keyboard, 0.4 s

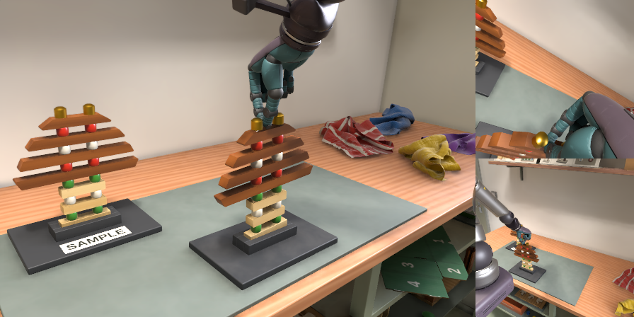R 49 149 612, 0 100 -1, -42 1 91, 0, tips 15 40 123, 17 51 124, 6 45 69, -10 41 63, -22 40 56. Base. Camera 394, 1 33 94, 100 -4 0

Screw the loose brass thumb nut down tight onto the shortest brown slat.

> z12 thumb 0 -17 4 index -3 18 4
